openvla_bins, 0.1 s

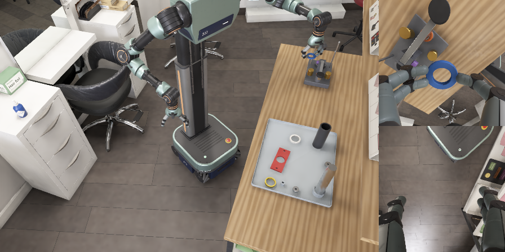R -81 -10 1729, 6 64 77, 100 -1 -7, 126, tips 0 -75 146, 12 74 147, -12 74 147. L 707 -404 1725, 6 64 76, -95 27 -15, 43, tips 0 31 130, 12 -29 131, -12 -29 131. Base. Camera 2129, -6 -64 -77

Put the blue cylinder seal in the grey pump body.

128 128 128 128 128 128 255 128 128 128 128 128 128 128 128 128 141 123 137 127 126 124 58 128 128 128 128 128 128 128 128 128 128 128 128
